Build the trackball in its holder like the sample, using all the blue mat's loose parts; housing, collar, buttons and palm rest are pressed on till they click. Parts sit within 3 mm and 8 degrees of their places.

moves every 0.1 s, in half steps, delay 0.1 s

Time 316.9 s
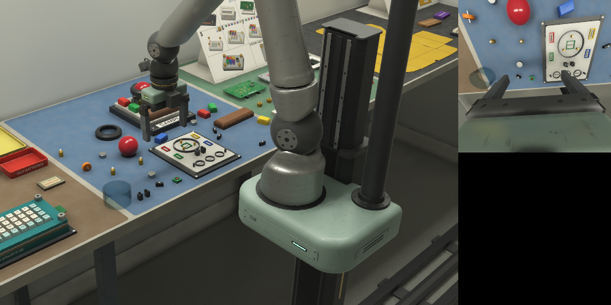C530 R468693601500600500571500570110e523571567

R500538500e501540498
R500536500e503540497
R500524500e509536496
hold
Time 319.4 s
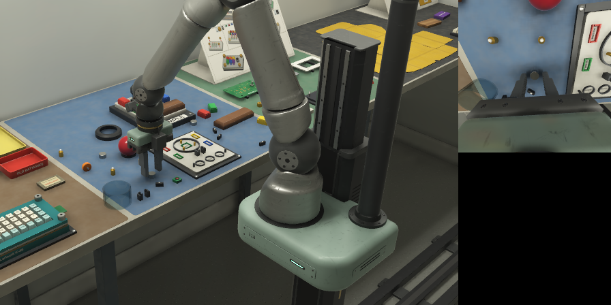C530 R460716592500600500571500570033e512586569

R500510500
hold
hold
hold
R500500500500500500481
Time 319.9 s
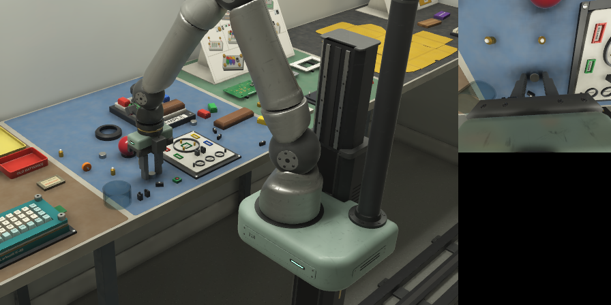C530 R460718592500600500571500570033e510587569

hold
hold
hold
R500496500
R502488500
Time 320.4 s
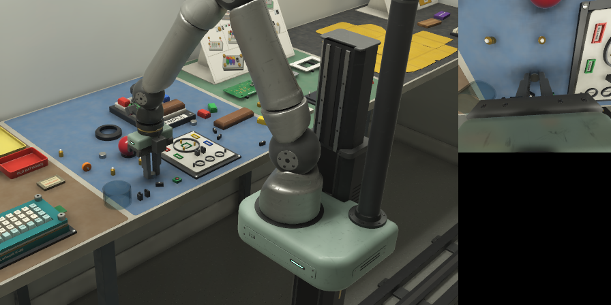C530 R460718592500600500571500570019e510587569

R509478504500506500500
R523472509500516500500
R539468517500528500500
R558470525500542500500
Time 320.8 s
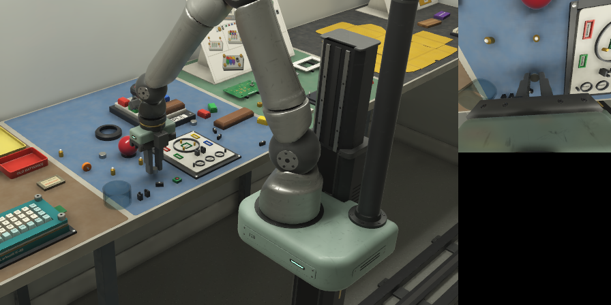C530 R462713593500600500575500566019e515585568

R571478530500552498500
R580488534500560498500
R580496534500558500500
R571500530500550500500
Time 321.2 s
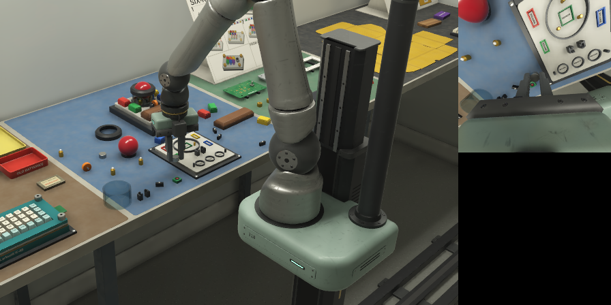C530 R477708599500600500595500532019e526581565

R553504522500540498500
R534510514500526498500
R520514507502514500500
R509512504502506500500
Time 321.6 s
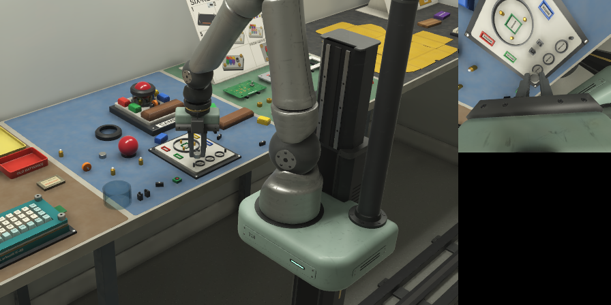C530 R490709604500600499600500502019e531581565

R502508501
hold
hold
hold
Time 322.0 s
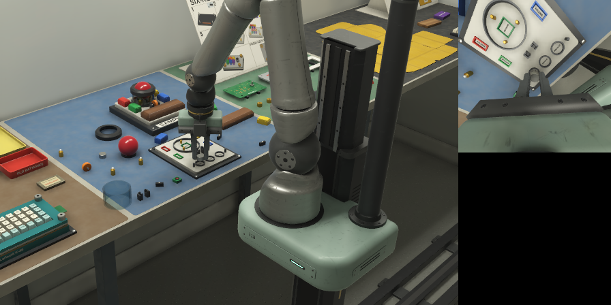C530 R491711605500600500600500499019e530581566

R498506500
R498510500
R498510500
R500508500
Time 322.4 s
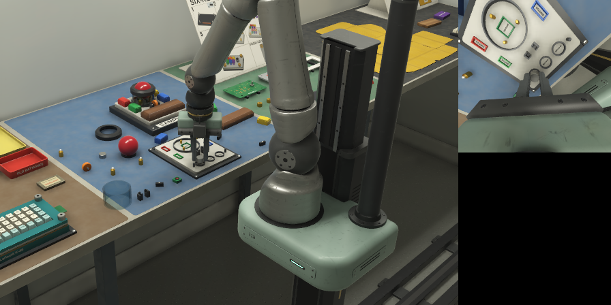C530 R491713605500600500600500500019e528581566

R500506500
R500506500
R500506500
R500506500
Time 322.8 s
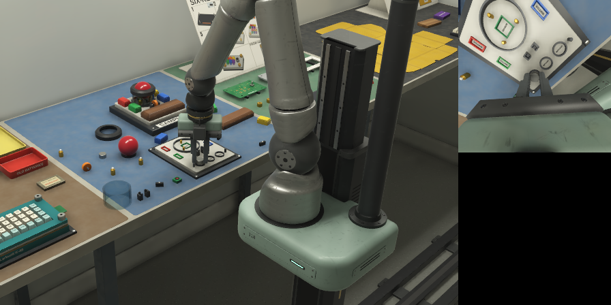C530 R491714605500600500600500500019e527582567

hold
hold
R500502500500500500510
hold
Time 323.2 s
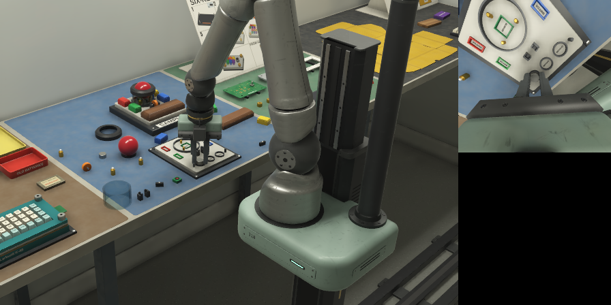C530 R491715605500600500600500500019e526582568

hold
hold
R500498500
R500490500
R498482500
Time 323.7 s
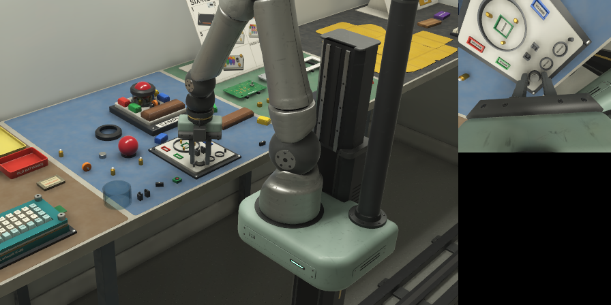C530 R491715605500600500600500500029e526582568

R494472499
R484464502
R465460506
R445462509
